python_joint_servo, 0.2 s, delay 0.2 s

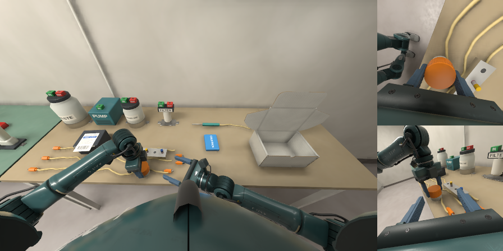R joints 14 33 -63 110 -141 5 -13, 353 66 108, 43 89 -14, 90 -43 1, 80. L joints 24 41 -42 111 -133 98 147, 382 216 42, 0 -1 -100, 98 18 0, 63. Torso joints 457. Base. Head 0 45. Camera 111 0 588, 71 0 -70, 0 -100 0
right.servo_j([0.241, 0.576, -1.107, 1.928, -2.453, 0.084, -0.235])
right.gripper.move(0.080)
left.servo_j([0.426, 0.717, -0.740, 1.939, -2.322, 1.719, 2.558])
left.gripper.move(0.063)
torso.move(0.457)
base.move(0.000, 0.000, 0.000)
head.move(-0.001, 0.781)

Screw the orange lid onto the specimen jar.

right.servo_j([0.243, 0.576, -1.108, 1.927, -2.452, 0.084, -0.234])
left.servo_j([0.424, 0.713, -0.743, 1.925, -2.326, 1.710, 2.553])
left.gripper.move(0.055)
head.move(-0.003, 0.781)
